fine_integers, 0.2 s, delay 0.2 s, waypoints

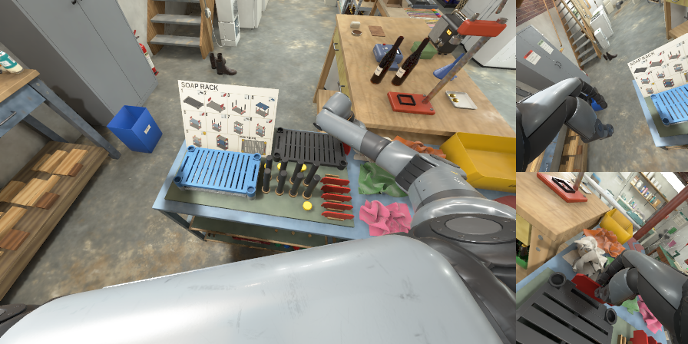R 568 -495 112, -1 -8 -100, -28 -96 8, 0, tips 16 39 123, 24 53 125, 6 54 124, -13 42 57. L 466 387 549, 0 0 -100, -100 0 0, 20, tips 17 -21 123, 26 -71 125, 6 -44 75, -13 -40 67. Base. Head -10 59. Camera 117 -11 706, 51 -9 -86, -17 -99 0
56774,-49452,11181,30293,-4320,-11,0,1601,3881,12336,2404,5345,12520,560,5421,12387,-1348,4212,5692,46642,38735,54926,22218,-22208,-5,1974,1711,-2112,12348,2569,-7091,12511,560,-4380,7465,-1311,-4039,6719,0,0,0,-1688,10277

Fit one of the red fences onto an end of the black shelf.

56690,-49522,10696,30279,-4248,-29,0,1914,5864,11543,2304,4045,12020,560,4667,11993,-1348,4312,5592,46634,38736,54934,22223,-22210,-6,1981,1701,-2133,12346,2619,-7119,12517,560,-4355,7548,-1290,-4020,6667,0,-1,6,-1660,10262
